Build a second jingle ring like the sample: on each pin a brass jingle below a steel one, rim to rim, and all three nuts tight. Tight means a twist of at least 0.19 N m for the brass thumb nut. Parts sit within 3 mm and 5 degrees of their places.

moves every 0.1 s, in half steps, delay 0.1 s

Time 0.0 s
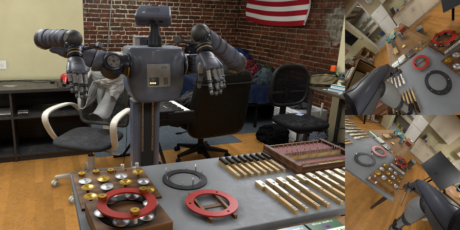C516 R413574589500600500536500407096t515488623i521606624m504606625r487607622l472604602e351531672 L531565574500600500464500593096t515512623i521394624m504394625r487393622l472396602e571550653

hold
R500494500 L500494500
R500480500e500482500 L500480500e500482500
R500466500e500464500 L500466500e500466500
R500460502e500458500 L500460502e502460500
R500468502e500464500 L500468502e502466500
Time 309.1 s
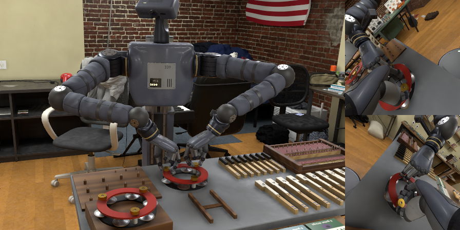C516 R497634552500600500600500501017t515530624i524561625m506563625r490543556l478541551e396577571 L525635564501600499600499504017t516469624i523436625m505438624r490457556l478458551e609560603

R500500500500580500500 L496500502500580500500
R500500500500582500500 L497498503500580500500
R500500500500582500500 L499498503502582499500
R500500500500582500500 L500500500501582497500e446502449
R500500500500582500500t504514496 L500500500499580498500
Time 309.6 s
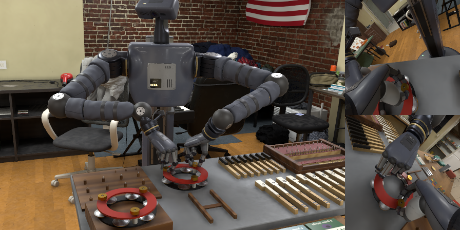C516 R497634552500600500579500438017t514530624i523561625m506563625r490543556l478541551e397586574 L524635564499600500580500440017t516469624i523436625m505438624r490457556l478458551e600564593

R500500500499584503500 L501498502499580498500
R500500500499582503500e570532492 L501498502500578500500e444496459
R500500500499556503500 L501498502500554500500t499487496
Lt498489497i500506498m501503499
R500498500501504502500 L501498502499504498500t498491498m501502500
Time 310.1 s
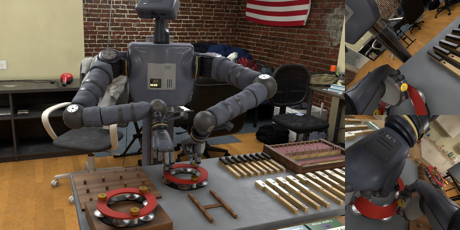C516 R497634552501600500520500402017t516530624i523561625m506562625r490543556l478541551e411595574 L524635564499600500523500403017t516469624i523436626m505438624r490457556l478458551e587563582

Li500505498
Lt499489497i499505498m500503499
Rt501512497i499495499
R500500500500496500500t500505499i500498499m500498499 L501500502500496500500t500496499i500502500m500501500
R498500501500488500500t500499500i500501500m500501500 L499502503500488500500t500501500i500499500m500499500
R499500503501468502500t500498500i500502500m500502500e471478497 L499502503500466500500t500502500i500498500m500498500
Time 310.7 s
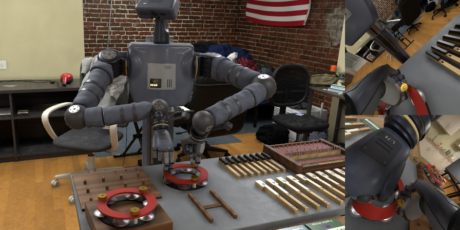C516 R497634552500600500522500402018t516529625i524562625m506562625r490543556l478541551e410595574 L524635564500600500525500403018t515470624i524436625m506437625r490457556l478458551e587563583

R501500502501444502500t500497500i500503500m500503500 L499502503500442500500t500503500i500497500m500496500
R501500502500430500500t500497500i500503500m500504500 L501500502500428500500t501503500i500497500m500496500
R498500501500426500500i500503500 L501500502500426500500e552498541
R498500501502426499500t500499500i500503500r500499504l500500502 L500500500501426502500t500502500r500501502l500501501
R498502501502426499500t499500500l500499503e467454494 L500498500499426503500t500501500r500500504l501503503
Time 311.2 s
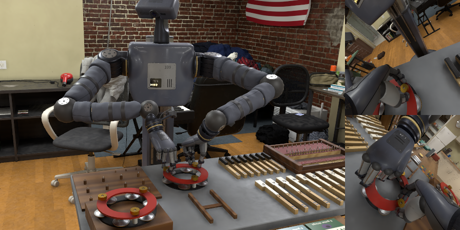C516 R497634552499600500571501429026t516525625i524566625m506567625r490543556l478541551e398585574 L524635565501600500574500433026t515474625i524433625m506432625r490457556l478458551e600564592

R498502501502426499500m500501500r500498507l501498506 L502500499498426501500i500499500r500501504l500501504
R500500500502426499500i500501500r500500504 L502500499500426500500r500503504l500501503e539484542
R500500500501428497500r500501503l500500503 L500500500500426500500r500503504l501501506
R500498500501430497500r500500502l500500502 L498498501498428501500r500501504
R500498500501452497500l500500502 L499498503499450503500r500499503
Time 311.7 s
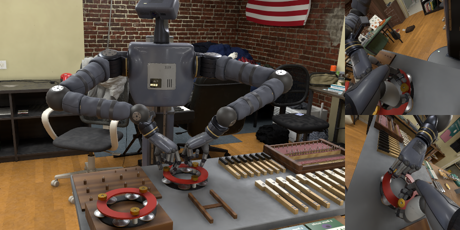C516 R497635552499600500600501490028t515525625i524568625m506568625r490542563l479540557e397576571 L524635565501600500600499497028t515475625i524432625m506432625r490460563l479461557e610560604

R500498500500480500500 Lr500500502
R500502500r500499501 L500500500r500500502
hold
Rt500503500i500498500m500498500r500499501 Lt500497500i500501501m500502501
Rt500506500i500495500m500496500 Lt500494500i500509501m500504501
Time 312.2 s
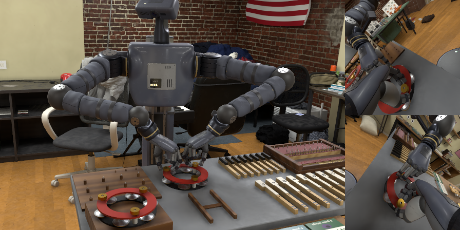C516 R497634552500600500600500505028t515526625i524568625m506568625r490540565l479539559e398576570 L524635565500600500599500512028t515475625i524432625m506432625r490460566l479461559e611559605

Rm500496500 Li500505500m500505500
Rt500502500i500495500m500496500 Lt500495500i500507500m500506500
Rt500500499i500495500m500496500 Lt501490497i499506498m500505498r500500499
Rt500504499i500499500m500499500 Lt502478492i498512496m500509496r500500497l500500498
Rt501518495i499494498m500494498r500500499l500500499 Lt502478492l501500497
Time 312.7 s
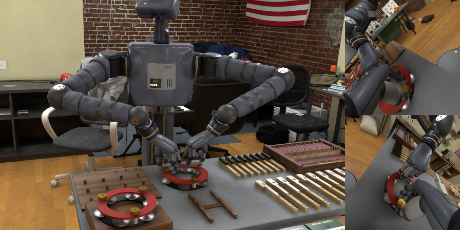C516 R497634552500600500600500505019t515528625i524562626m506563625r490540566l479539559e398576570 L524635565500600500599500512017t515470625i524438626m506438625r490460566l479461559e611559605

Rt503531488i498489495m500489494r500500497l500500497 Lt502478493i498512496m499509496r500500497
Rt504535485i498486494m499486493 Lr500500497l501499497
R501504502t503532486r500500497l501501498 L500500500500514500500t503478492i498512496m500510496r500500497
R503512501t503531487r500500497l501501498 L500500500500534500500t503476491i498513496r500500497l500500498
R503518501t503530487l501501498 L500500500502544499500t502481494i498510497m500508497r500500497l500500498e481506475
